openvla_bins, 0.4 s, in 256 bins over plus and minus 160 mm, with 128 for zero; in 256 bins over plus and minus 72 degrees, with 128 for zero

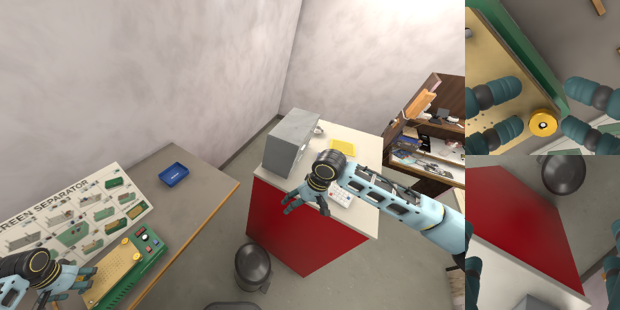R 257 187 564, 0 73 68, -100 0 0, 112, tips 19 -66 131, 19 66 131, -19 66 131, -19 -66 131. L -514 447 520, 2 78 62, -96 19 -21, 29, tips 19 23 109, 19 -22 109, -19 -23 109, -19 23 109. Base. Head 0 43. Camera 777, 0 -73 -68

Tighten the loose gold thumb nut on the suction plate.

128 128 128 128 128 128 255 128 128 128 128 128 128 128 128 128 128 128 128 136 121 136 128 67 70 64 128 128 128 128 128 128 128 128 128 128 128 128 128 128 128 128 128
